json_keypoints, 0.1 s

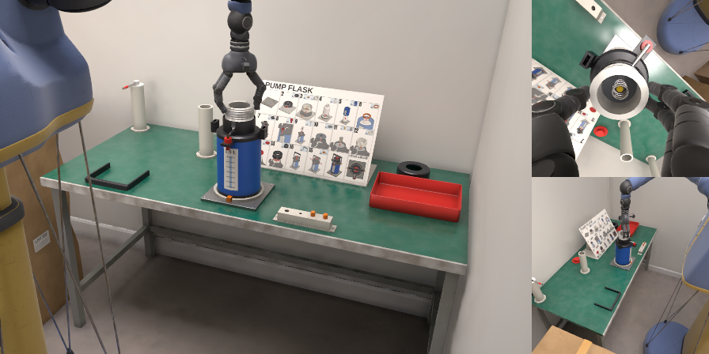R 671 -340 325, 0 1 -100, -57 82 1, 88, tips 0 -59 177, 15 52 178, -15 52 178. Base. Camera -838 -968 846, 85 30 -43, 34 -94 2
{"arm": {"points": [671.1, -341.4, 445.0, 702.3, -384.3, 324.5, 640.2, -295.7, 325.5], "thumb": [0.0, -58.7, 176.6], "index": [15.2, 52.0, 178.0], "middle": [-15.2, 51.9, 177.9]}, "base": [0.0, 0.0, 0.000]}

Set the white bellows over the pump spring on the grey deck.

{"arm": {"points": [671.4, -340.9, 432.3, 698.6, -377.7, 311.9, 644.9, -301.0, 312.7], "thumb": [0.0, -49.8, 176.6], "index": [15.2, 46.0, 177.4], "middle": [-15.2, 44.4, 177.2]}}
